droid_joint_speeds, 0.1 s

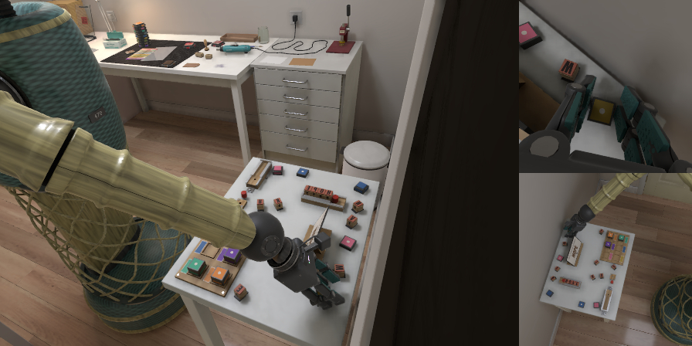R joints 117 26 25 88 100 13 36, 948 -229 802, 52 19 -83, 35 -94 0, 38. Torso joints 585. Base. Camera 990 -583 1427, -33 70 -64, 93 35 -10

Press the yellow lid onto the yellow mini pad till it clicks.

[0.02, 0.02, 0.02, 0.01, 0.01, 0.03, -0.03, 0.66, 0.001, 0.000, 0.000, 0.00]
